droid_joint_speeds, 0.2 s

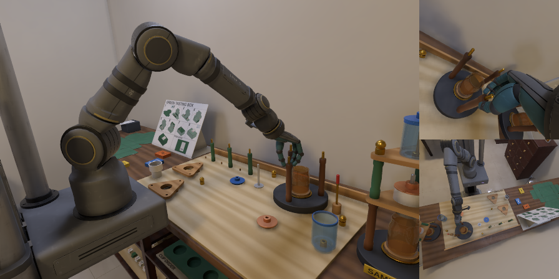R joints 43 34 26 99 -58 18 53, 555 -198 170, 2 0 -100, 89 -46 2, 18, tips 12 24 105, 18 55 106, 3 54 106. Torso joints 568. Base. Camera -94 -618 492, 60 74 -30, 76 -65 -8

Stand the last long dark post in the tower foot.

[0.26, -0.15, 0.33, -0.07, 0.35, 0.26, -0.40, 0.54, 0.001, -0.048, 0.000, 0.000, 0.058, 0.000, 0.000, 0.052, -0.005, 0.000, 0.000, 0.000, 0.00]
